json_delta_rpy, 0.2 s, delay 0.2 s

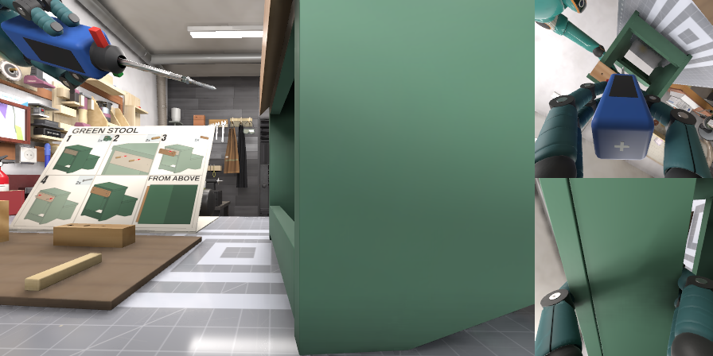R 532 23 1232, -36 93 0, 0 -1 -100, 94, tips 0 -58 149, 12 48 145, -12 58 149. L 330 360 1232, 29 -91 -30, 72 42 -55, 35, tips 0 25 145, 12 -27 147, -12 -28 146. Base. Head 25 0. Camera 188 39 1079, 91 42 0, 42 -91 0

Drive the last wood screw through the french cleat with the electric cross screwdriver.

{"right": {"grip": 0.63}, "left": {"position": {"x": -23.8, "y": -16.8, "z": 3.6}, "rotation": {"roll": -6.6, "pitch": 0.6, "yaw": 3.8}, "grip": 0.16}}
